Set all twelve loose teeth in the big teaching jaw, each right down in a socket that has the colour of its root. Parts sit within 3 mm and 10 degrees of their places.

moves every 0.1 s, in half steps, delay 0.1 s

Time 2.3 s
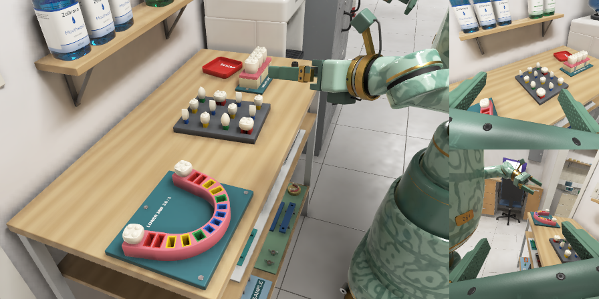C538 R601578505451510413418459541110e696588531 L527578408437526573577532555110e632578361

hold
L500498508503504497500
L501496523510508494496
L500492541517514490500
L499490555522520487496
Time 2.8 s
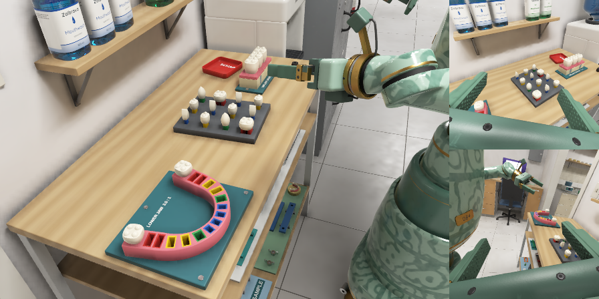C538 R601578505451510413418459541110e696588531 L527577411440524577580527554106e630579361

L499490564525526483500
L501488566525526483497
L502486566523526483500
L507486565521528482497
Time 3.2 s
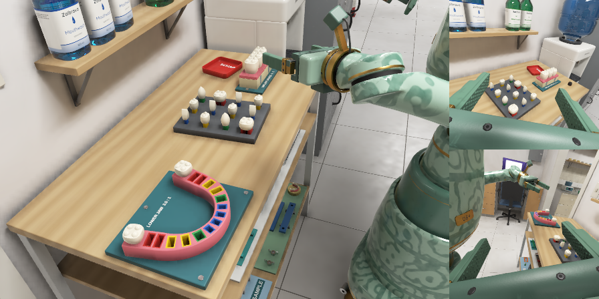C538 R601578505451510413418460541110e695588531 L527575424457516589590509542102e620582360

L511484566517530481500
L515482565511532480497
L517482566509534480500e428508501
L519482564507534479496e426508507
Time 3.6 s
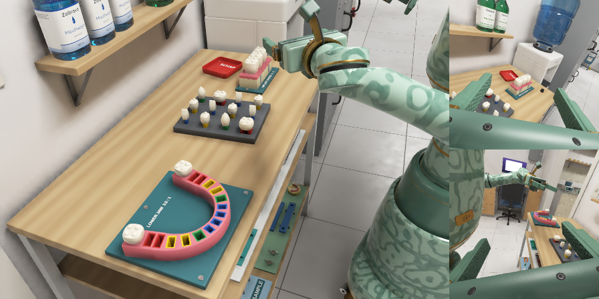C538 R601578505451510413418459541110e695588531 L529571438480510597597492521096e607585360

L522484563502534482500e425502504
L525486559494534482497e422492500
L528490554488534483500
L529492552483532484496
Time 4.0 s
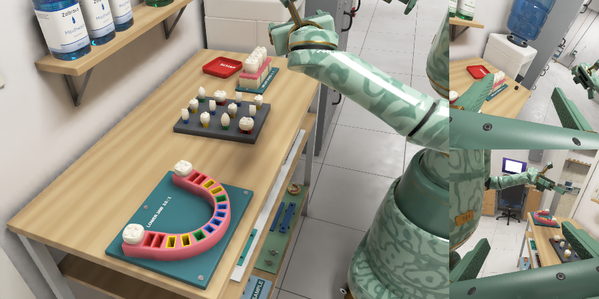C538 R601578506451510413418459541110e695588531 L534568451506511599597478497089e591585361

L526498547479528485500
L523504541474524488496
L521508534469518491500
L519512531465514493497
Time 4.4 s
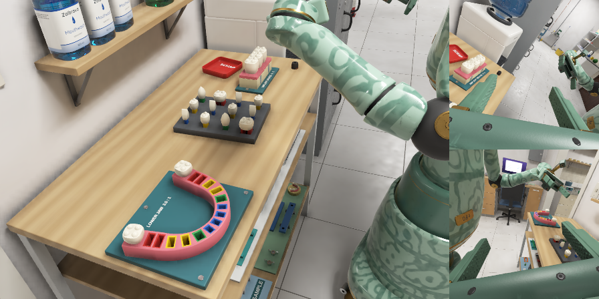C538 R601579505451510413418460541110e696588531 L539569461527525593592466482081e574580361

L512514526462508495500
L504518519460502494496
L497520514462498497500e443468515
L493522511461494499497e448470518
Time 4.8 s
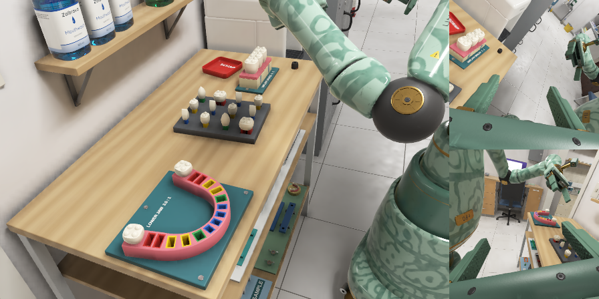C538 R601578505451510413418460541110e696588531 L541572466533548581590458488074e559572363

L488522507463488501500
L483520502464484504497
L480520499466480504500
L476520498468478505500
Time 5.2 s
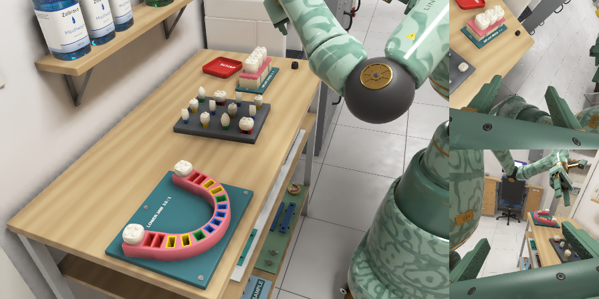C538 R601578505451510413418460541110e695588531 L539577467526569568591458507068e549566366

L472518495470476505500
L471516493470474505495
L469514491472470506500
L466512488476468507500
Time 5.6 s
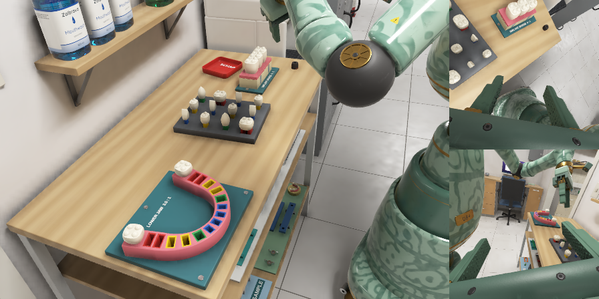C538 R601578505451510413418460541110e695588531 L533581466513583554588466532063e543561370

L464510487480468507500
L464508485480468507495
L464506485482466508500
L465506483482464508500
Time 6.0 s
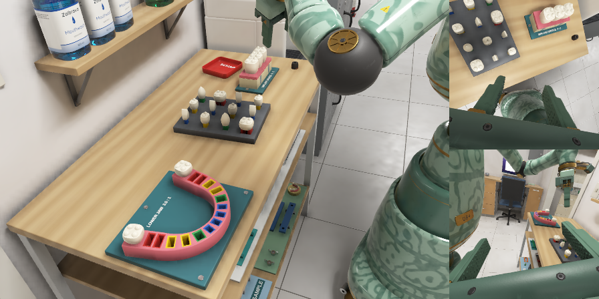C538 R601578505451510413418460541110e695588531 L525584463497591541579477557058e539557373

L465504481484464508500e483478510
L465502481487464509496e481466504
L466500479489464510500e482462500
L468498478490464508500e482460500
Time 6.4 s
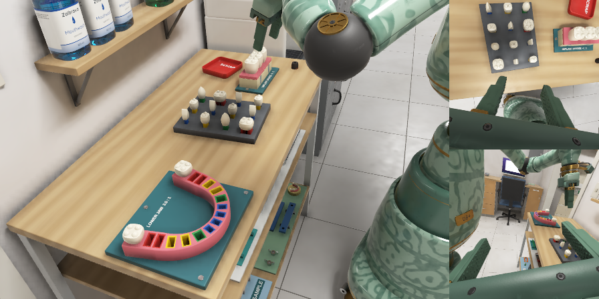C538 R601579505451510413418460541110e695588531 L518585460482594529562489577054e536552374

L468498478490462508500e483462502
L468498478492462508497e486470505
L474498481494470507500e490478506
L481500485495478505500e491482504
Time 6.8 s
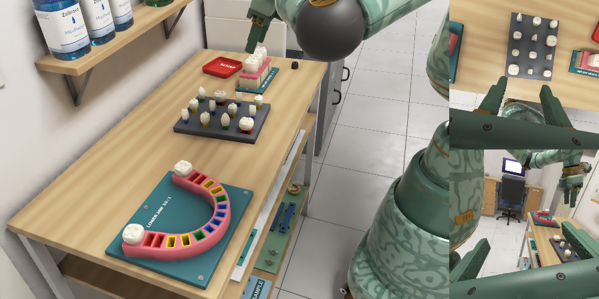C538 R601578506451510413418460541110e696588531 L511585455470594516540497592051e532545375

L490500491495488503500
hold
hold
hold
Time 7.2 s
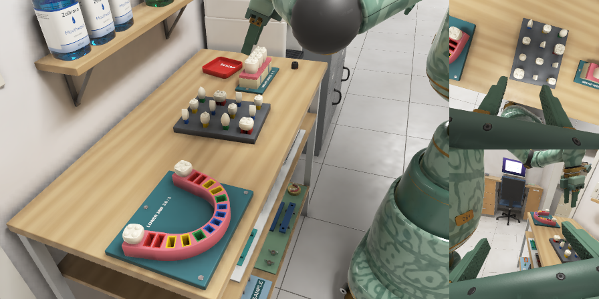C538 R601578505451510413418459541110e695588531 L509585454468594511533500594051e531543376

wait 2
R500508500e506498516 L502508500e498506500
R500522500e511502529 L502522500e496518499
R500536500e514514534 L500538500e494532499
R500546500e511524531 L498548500e494540499
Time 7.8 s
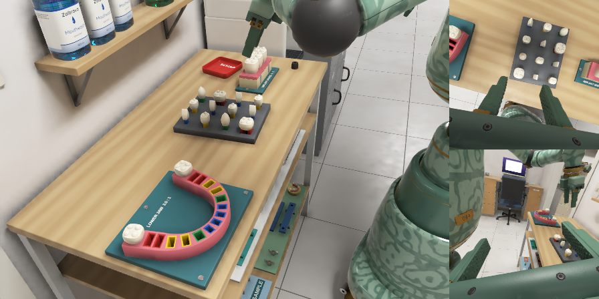C538 R601581505451510413418460541110e697588534 L509587454468594511533500594051e531544376

R500556500e510528527 L498556500e494546499
R502552500e507530522 L500552500e494544501
R502546500498500500500e506532518 L500546500e494542501
R500542498e503534515 L502542500e494540501
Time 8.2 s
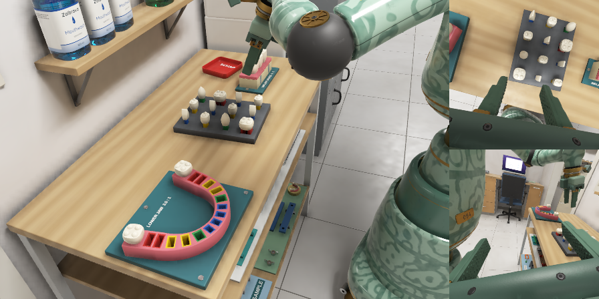C538 R601592506451510413418460541110e699594539 L509598454468594511533500594051e530553376

R500542500e503534515 L500542500e494540501
R500540500e503532515 L500540500e494540501
R502540500e503532515 L500540498e494540501
R502542499e503534515 L502542499e492540500
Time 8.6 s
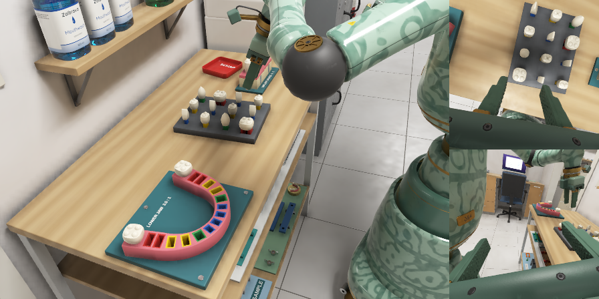C538 R601601506451509413418460542110e699601543 L509607454468594511533500594051e528562375

R500540500e503534515 L500542500e492540500
R500540500e502532517 L500540500e492540500
R500534498e502530519 L500532500e492538500
R502522499502500500500e502524519 L502520499e492530500
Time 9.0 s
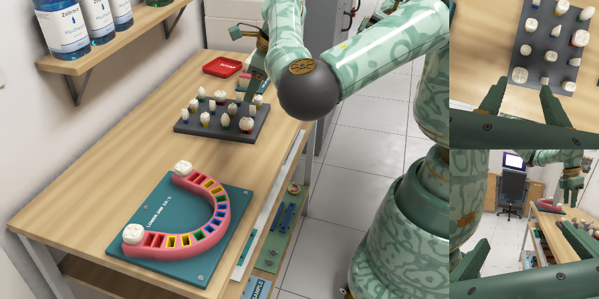C538 R601609506451509413418460542110e700608546 L509616454468594511533500594051e527570375

Re501510513
hold
hold
hold
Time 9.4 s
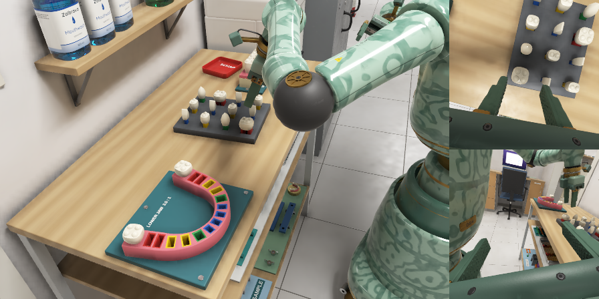C538 R601612506451510413418460541110e700610549 L509618454468594511533500594051e525574375

hold
L494522501
R502500499 L488544499
L484564498
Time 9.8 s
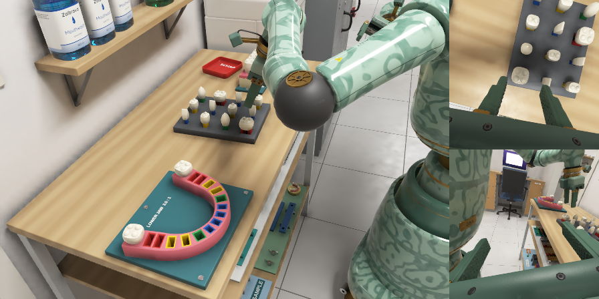C538 R601612506451510413418460541110e700610549 L509620454468594511533500594051e526574375

L482572500
L488566499
L496550499501502502497
L500528500
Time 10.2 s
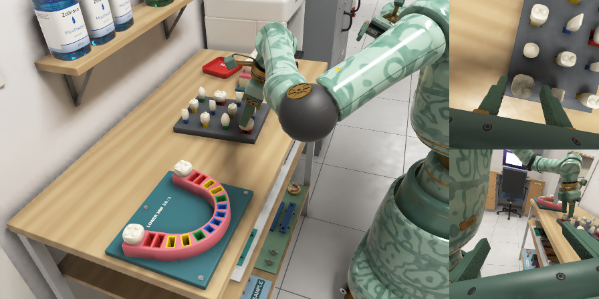C538 R601612506451510413418460541110e701610548 L505634454468594511533500594051e528580375

L502512500500500500500
hold
hold
L500500498500500500460
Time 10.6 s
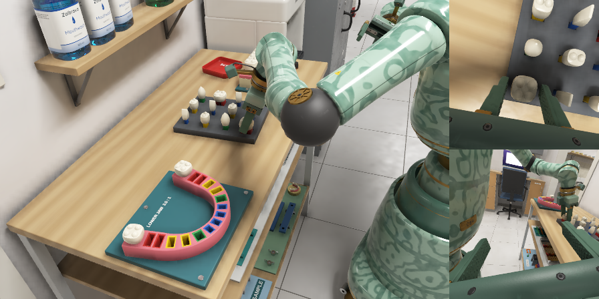C538 R601612506451510413418460541110e701610548 L506638454468594511533500594048e528581375

L500500498500500500460
L500500500500500500490
L500500500500500500490
L500500500500500500490
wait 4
L500472500
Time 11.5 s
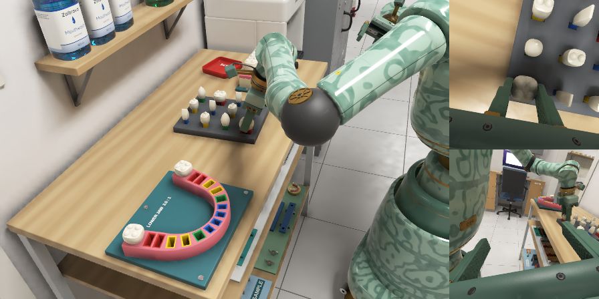C538 R601612505451510413418460541110e701610548 L505638454468594511533500594034e528581375

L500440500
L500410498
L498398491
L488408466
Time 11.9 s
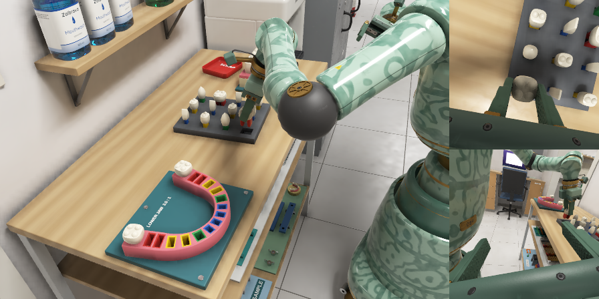C538 R601612505451510413418460541110e701610548 L505627454467594511533500594034e527577375

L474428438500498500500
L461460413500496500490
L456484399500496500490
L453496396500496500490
